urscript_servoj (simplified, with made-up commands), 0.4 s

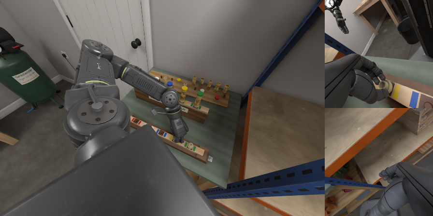R joints 111 127 -132 125 -76 57 -140, 263 -330 105, -14 87 -48, 76 -21 -62, 81, tips 13 -10 103, 18 89 104, 3 90 105, -11 90 102, -24 88 86. L joints 76 80 -111 130 101 -44 -66, 286 213 56, 0 0 -100, 17 98 0, 15, tips 12 -24 104, 20 -51 104, 5 -51 104, -8 -36 47, -18 -35 43. Torso joints 791. Base. Head 53 53. Camera 95 59 593, 36 49 -80, 80 -60 0
right: servoj([1.9342, 2.2081, -2.2956, 2.1883, -1.3226, 0.9913, -2.4510])
right: rq_move(0)
right: set_thumb([0.013, -0.010, 0.103])
right: set_index([0.018, 0.089, 0.104])
right: set_middle([0.003, 0.090, 0.105])
right: set_ring([-0.011, 0.090, 0.102])
right: set_little([-0.024, 0.088, 0.086])
left: servoj([1.3296, 1.3959, -1.9290, 2.2667, 1.7714, -0.7702, -1.1544])
left: rq_move(208)
left: set_thumb([0.012, -0.024, 0.104])
left: set_index([0.020, -0.051, 0.104])
left: set_middle([0.005, -0.051, 0.104])
left: set_ring([-0.008, -0.036, 0.047])
left: set_little([-0.018, -0.035, 0.043])
set_torso([0.791])
set_base([0.000, 0.000, 0.0000])
set_head([0.9323, 0.9200])

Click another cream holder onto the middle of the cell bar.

right: servoj([1.9345, 2.2082, -2.2971, 2.1875, -1.3228, 0.9905, -2.4522])
left: servoj([1.3466, 1.4117, -1.9143, 2.2856, 1.7784, -0.7907, -1.1335])
left: rq_move(175)
left: set_thumb([0.013, -0.018, 0.105])
left: set_index([0.020, -0.058, 0.105])
left: set_middle([0.005, -0.058, 0.105])
left: set_ring([-0.008, -0.034, 0.052])
left: set_little([-0.018, -0.033, 0.047])
set_base([0.000, 0.000, 0.0001])
